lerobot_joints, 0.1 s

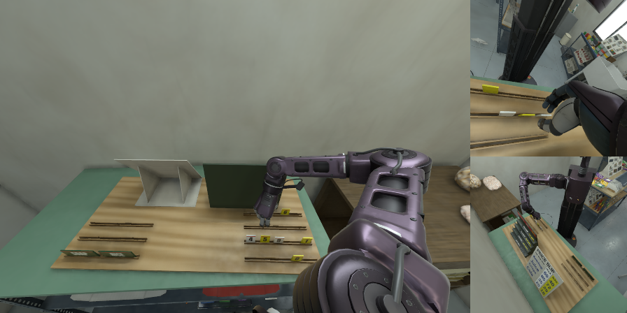R joints 96 88 -119 114 111 -70 -92, 288 -325 163, -1 -16 -99, -34 93 -14, 18, tips 12 24 104, 19 55 105, 6 55 105, -9 34 55, -18 33 50. Torso joints 792. Base. Camera 119 -55 685, 63 -46 -63, -59 -81 0
{"j1.pos": 95.5, "j2.pos": 87.6, "j3.pos": -119.1, "j4.pos": 113.8, "j5.pos": 111.1, "j6.pos": -70.5, "j7.pos": -91.9, "grip.pos": 22, "thumb_x.pos": 12.2, "thumb_y.pos": 24.5, "thumb_z.pos": 104.2, "index_x.pos": 19.5, "index_y.pos": 55.0, "index_z.pos": 104.9, "middle_x.pos": 5.6, "middle_y.pos": 54.7, "middle_z.pos": 104.8, "ring_x.pos": -8.6, "ring_y.pos": 34.0, "ring_z.pos": 55.3, "little_x.pos": -17.7, "little_y.pos": 33.2, "little_z.pos": 49.6, "t1.pos": 791.9, "forward.pos": 0.0, "left.pos": 0.0, "turn_left.pos": 0.0}

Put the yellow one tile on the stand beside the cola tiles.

{"j1.pos": 90.7, "j2.pos": 85.1, "j3.pos": -121.2, "j4.pos": 113.4, "j5.pos": 108.3, "j6.pos": -70.8, "j7.pos": -108.7, "grip.pos": 22, "thumb_x.pos": 12.3, "thumb_y.pos": 24.8, "thumb_z.pos": 104.1, "index_x.pos": 19.5, "index_y.pos": 55.1, "index_z.pos": 104.9, "middle_x.pos": 5.6, "middle_y.pos": 54.8, "middle_z.pos": 104.7, "ring_x.pos": -8.7, "ring_y.pos": 33.9, "ring_z.pos": 54.9, "little_x.pos": -17.4, "little_y.pos": 33.3, "little_z.pos": 49.8, "t1.pos": 791.9, "forward.pos": 0.0, "left.pos": -0.2, "turn_left.pos": 0.0}
